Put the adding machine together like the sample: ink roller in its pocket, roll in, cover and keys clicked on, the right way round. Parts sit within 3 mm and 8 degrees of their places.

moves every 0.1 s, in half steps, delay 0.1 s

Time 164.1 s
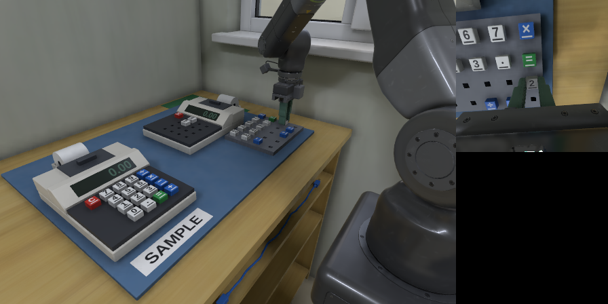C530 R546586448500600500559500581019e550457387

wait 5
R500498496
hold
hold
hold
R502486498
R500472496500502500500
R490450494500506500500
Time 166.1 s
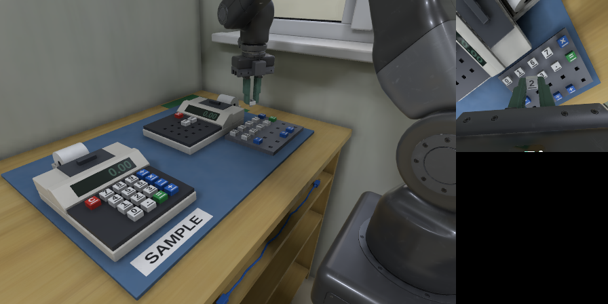C530 R515566439501600500594499533019e540450371

R382492467500568500500
R382494467500568500500
R382500469500568502500
R386512469500566502500
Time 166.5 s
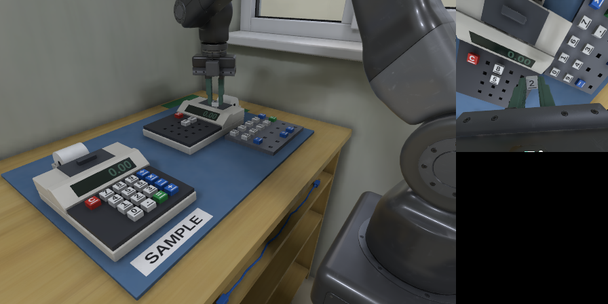C530 R489565432501600500599499483019e528453368

R398526471500560502500
R430540480500542502500
R464544490500522502500
R488528496500510500500
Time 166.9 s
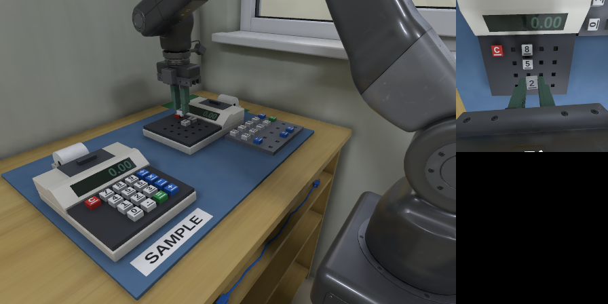C530 R467571426500600500583499444019e516460367

R498508498502504500500
hold
hold
hold
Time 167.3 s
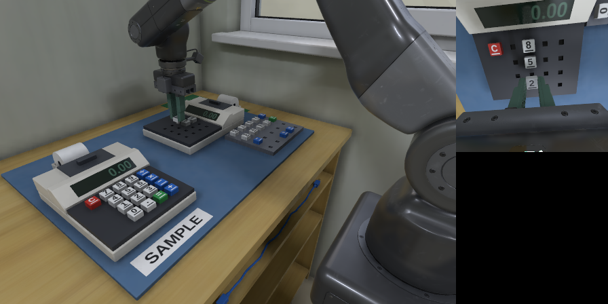C530 R465574426500600500580500441019e514462367

hold
R504500500
R504500502
hold
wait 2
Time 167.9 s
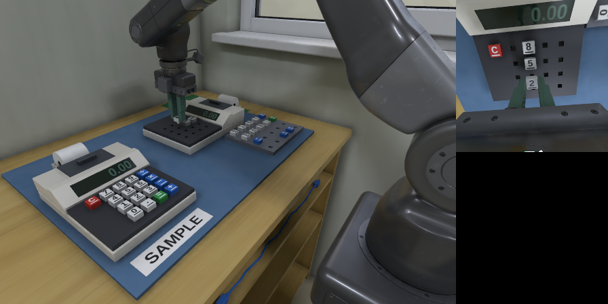C530 R466575426500600500580500441019e514462368

R500508498
R500518498
R502522500
R502516500
R502516498
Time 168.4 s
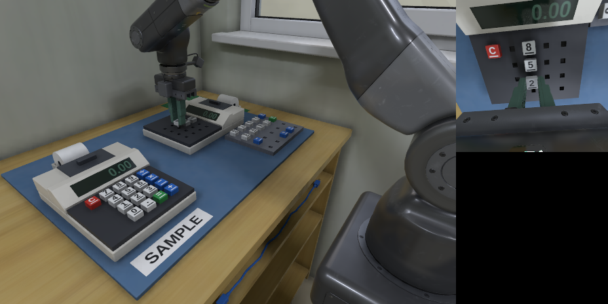C530 R466578426500600500580500441019e513464368

R502520498
R502522500
R502522500
R502524500
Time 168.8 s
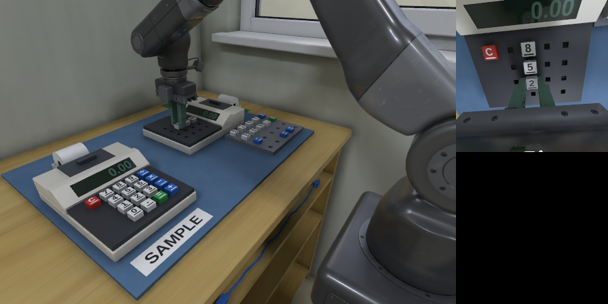C530 R466580426500600500581500441019e512465369

R502522500
R502508500
R502494500
R502492500
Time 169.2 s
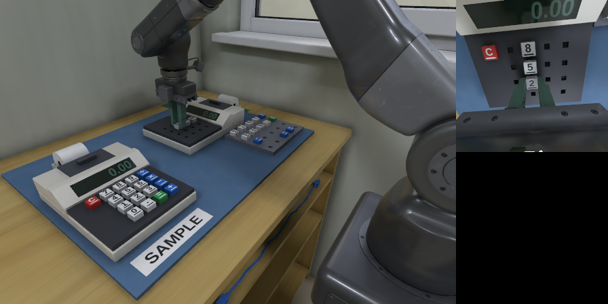C530 R466580426500600500580500441019e512465369

hold
hold
R502494500500500500510
R502498500500500500508
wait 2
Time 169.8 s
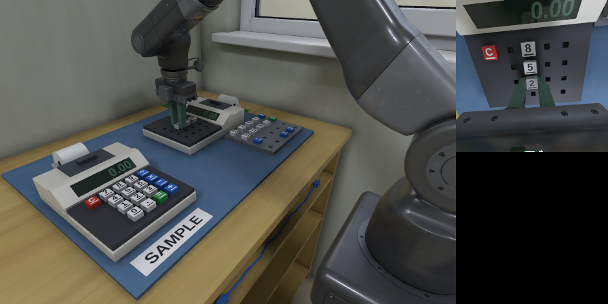C530 R466580426500600500580500441019e513465369

hold
hold
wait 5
R500498498
hold
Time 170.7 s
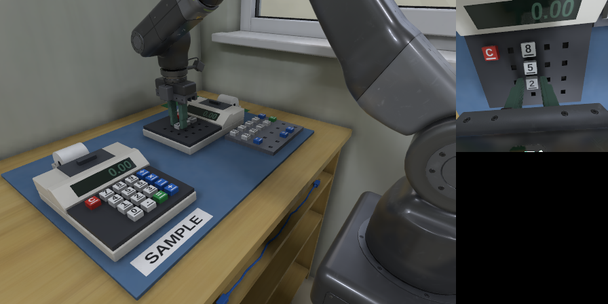C530 R466580426500600500580500441027e512465369

hold
R502500498
hold
R502496498
R502488498
R504474500500498500500
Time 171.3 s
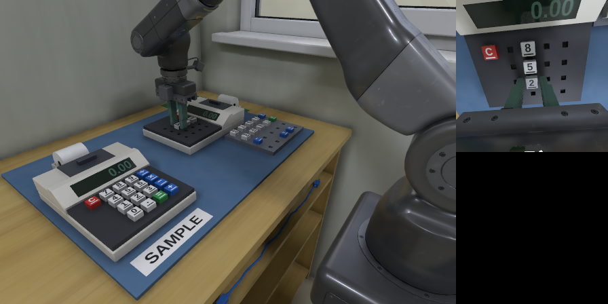C530 R466580426500600500580500441027e512465369

R516450504500488500500
R538432510500474500500
R570442520500454500500
R598466525500434500503
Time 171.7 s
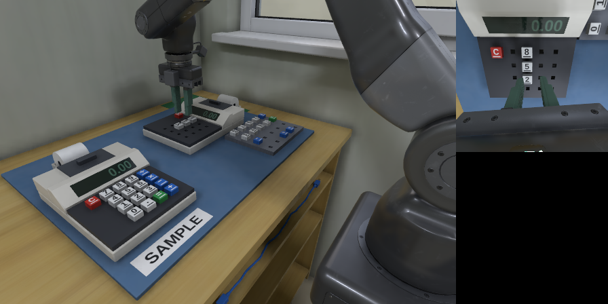C530 R471569428500600500588500453027e518459367

R610490531500426500500
R612502531500424500500
R610506529500424500500
R610506529500424500500
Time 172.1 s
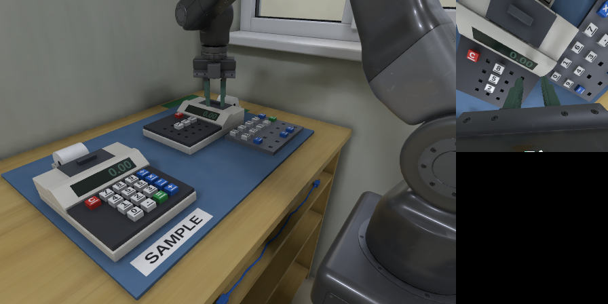C530 R495567435499600500600501505030e530453369

R612506529500424498500
R612510529500424498500
R608522529502424500500
R600540527500430500500
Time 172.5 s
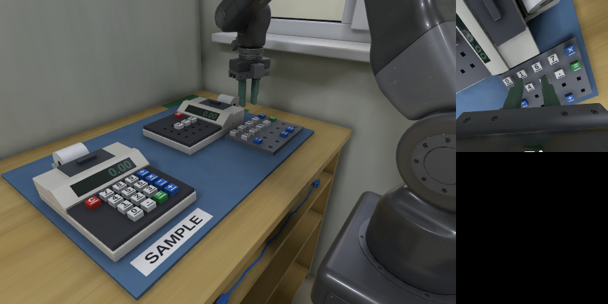C530 R519569442500600500582501558030e540451374

R570552518500450498500
R538556508502472498500
R514536502
R504510498500498500500
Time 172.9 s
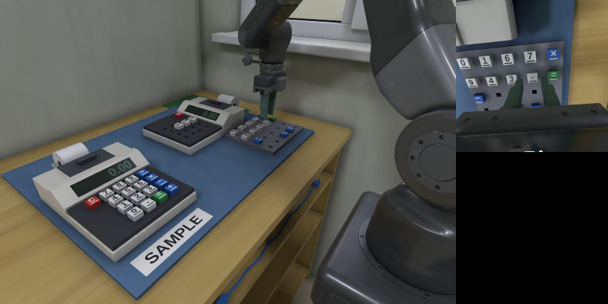C530 R532580445500600500559500581030e545455381

R500498496500500500500
hold
hold
R500498498
R500504498
